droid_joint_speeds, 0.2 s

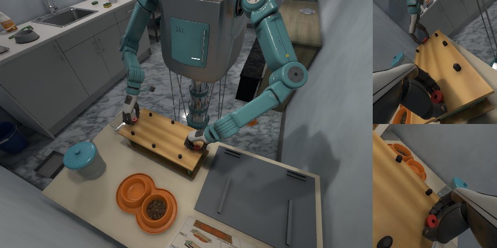R joints 26 29 -56 101 7 -68 54, 443 -131 144, 0 -1 -100, 100 9 0, 30, tips 15 24 124, 22 68 126, 4 69 126. L joints 36 47 -55 84 87 -53 -59, 423 228 144, -1 1 -100, -25 97 1, 30, tips 15 -23 125, 21 -68 125, 3 -68 126. Torso joints 460. Base. Camera 789 424 787, -54 -37 -76, -53 85 -3

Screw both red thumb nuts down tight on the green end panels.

[0.47, 0.49, -0.44, -0.18, 1.36, 1.14, -1.65, 0.63, 0.000, 0.000, 0.000, -0.005, -0.001, 0.000, 0.000, 0.000, 0.000, -0.54, 0.23, 0.21, 0.80, -1.67, 0.72, 2.68, 0.64, 0.000, -0.008, 0.000, 0.000, 0.000, 0.000, 0.005, 0.005, -0.005, 0.004, 0.000, 0.000, 0.00]
